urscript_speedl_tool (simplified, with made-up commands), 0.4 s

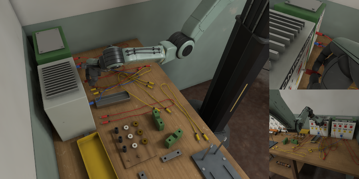R -221 664 654, -35 93 -13, -34 0 94, 0, tips 22 43 129, 25 67 131, 8 54 76, -13 52 68. Base. Camera 827, 0 74 67, 100 1 0

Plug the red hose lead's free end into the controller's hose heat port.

speedl(in_tool([0.022, -0.001, 0.007, -0.02, -0.01, -0.01]), a=5)
rq_move(254)
set_thumb([0.000, 0.000, 0.000])
set_index([0.000, 0.000, 0.000])
set_middle([0.000, 0.000, 0.000])
set_ring([0.000, 0.000, 0.000])
set_base([0.000, 0.000, 0.000])
